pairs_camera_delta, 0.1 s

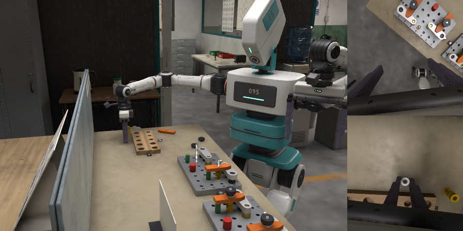R -249 125 1635, 0 95 31, -14 -30 94, 25. L 413 70 936, 0 95 30, -87 -15 48, 128. Base. Camera 1476, 0 -95 -30

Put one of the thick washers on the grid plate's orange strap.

R: position x=+9 y=-21 z=-17 grip=-24 | L: position x=+0 y=+0 z=+0 | base forward=+0 left=+0 turn_left=+0.0
